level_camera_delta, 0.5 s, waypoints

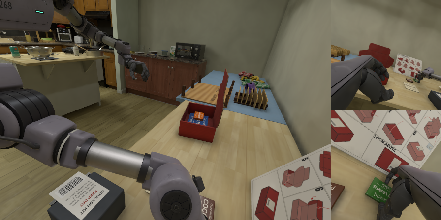R 121 415 101, 0 100 0, 78 0 -62, 31, tips 15 14 114, 24 77 113, 5 44 69, -11 40 61, -27 38 56. L -130 195 788, 9 50 -86, -96 26 5, 33, tips 15 -23 124, 23 -71 125, 5 -71 125, -13 -71 122, -33 -72 109. Base. Camera 1241, 3 44 90, 100 -7 0

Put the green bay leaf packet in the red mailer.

R499494500500499500485t501506498i500496499m500501496r500501498l500501497 L499500501501500500499t500500500i500500500m500501500r500501500l500500500 B500500500
